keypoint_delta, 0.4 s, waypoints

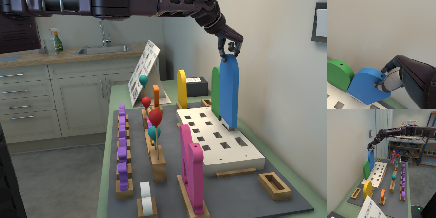R 200 174 880, 3 98 18, 99 -6 13, 8, tips 13 25 104, 13 52 105, 6 38 53, -9 36 47, -18 35 43. Base. Camera 463, -2 36 93, 100 6 0

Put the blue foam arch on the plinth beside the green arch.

R500510500507500501492501499t501512496i502489496m500499501r500500500l500500501
